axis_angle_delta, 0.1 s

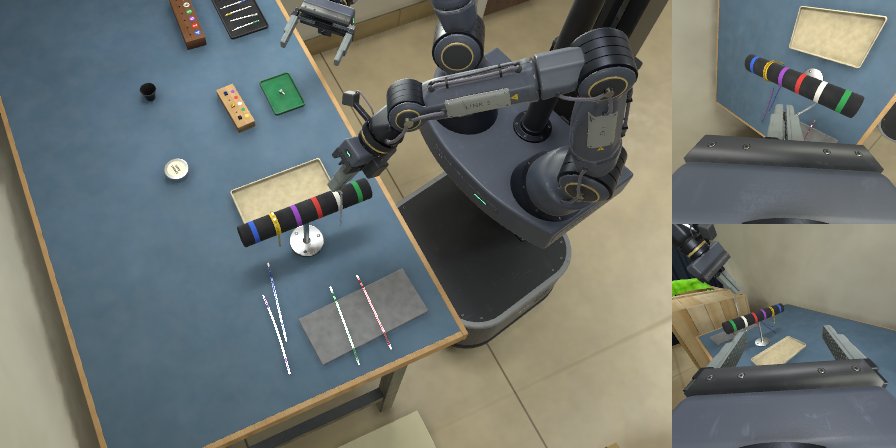R 353 -351 233, 84 54 -7, 54 -84 4, 110. L 512 -47 250, 52 -15 -84, -85 -3 -52, 3. Camera 943 488 1402, -29 -36 -89, -80 60 2

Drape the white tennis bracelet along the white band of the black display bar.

right position: 0.0 0.0 0.0; rotation: -0.67 -0.75 -0.02 0.1
left position: -0.3 -1.3 -0.2; gripper: 0.6
